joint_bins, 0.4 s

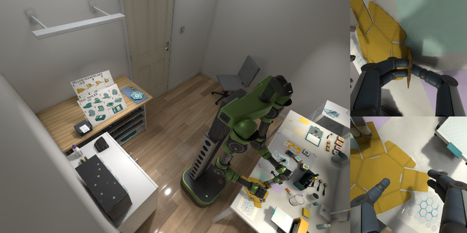R joints -22 -4 89 39 -80 42, 454 16 835, 46 28 -84, 76 -62 21, 80, tips 0 -49 146, 12 48 147, -12 48 147. L joints 3 6 71 -9 -73 -114, 464 193 776, -20 -47 -86, 34 79 -51, 0, tips 0 9 129, 12 -7 130, -12 -7 130. Torso joints 743. Base. Camera 182 -910 2278, -44 48 -76, 65 75 10

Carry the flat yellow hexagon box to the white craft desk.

128 128 128 128 128 128 161 128 128 128 128 128 128 128 128 128 128 128 128 128 128 128 0 128 128 128 128 128 128 128 128 128 128 128 128 128
